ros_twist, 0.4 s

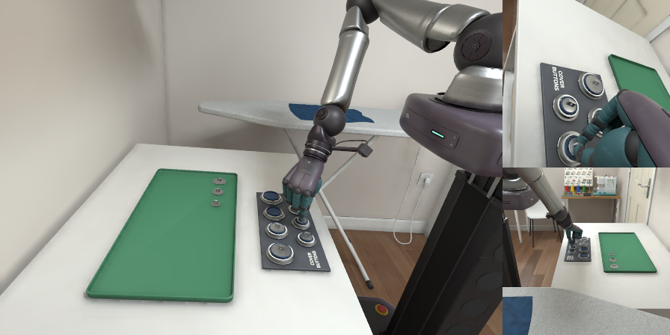R 348 4 39, 0 0 -100, 53 85 0, 0, tips 15 38 124, 16 52 126, 7 45 63, -10 43 56, -22 41 51. Camera 492 576 433, -2 -90 -44, -100 -2 8

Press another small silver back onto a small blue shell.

twist: {linear: {x: -0.003, y: 0.001, z: -0.025}, angular: {x: 0.00, y: 0.00, z: 0.00}}
gripper: {position: 0.000}
thumb: {thumb_x: 0.000, thumb_y: 0.000, thumb_z: 0.000}
index: {index_x: 0.000, index_y: 0.000, index_z: 0.000}
middle: {middle_x: 0.000, middle_y: 0.000, middle_z: 0.000}
ring: {ring_x: 0.000, ring_y: 0.000, ring_z: 0.000}
little: {little_x: 0.000, little_y: 0.000, little_z: 0.000}
